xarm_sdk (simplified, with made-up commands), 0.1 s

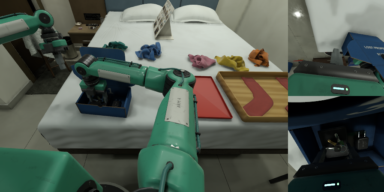R 554 20 747, 1 0 -100, -5 -100 0, 68. L 649 204 874, -34 -19 -92, 2 -98 20, 0. Base. Camera 99 -236 1262, 70 3 -72, 6 -100 2
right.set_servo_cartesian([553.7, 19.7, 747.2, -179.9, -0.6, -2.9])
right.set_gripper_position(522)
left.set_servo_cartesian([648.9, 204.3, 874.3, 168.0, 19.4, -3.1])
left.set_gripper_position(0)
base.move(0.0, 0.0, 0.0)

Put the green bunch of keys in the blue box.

right.set_servo_cartesian([553.4, 19.8, 742.7, -179.9, -0.6, -2.9])
right.set_gripper_position(445)
left.set_servo_cartesian([649.1, 204.3, 874.2, 168.1, 19.5, -3.0])
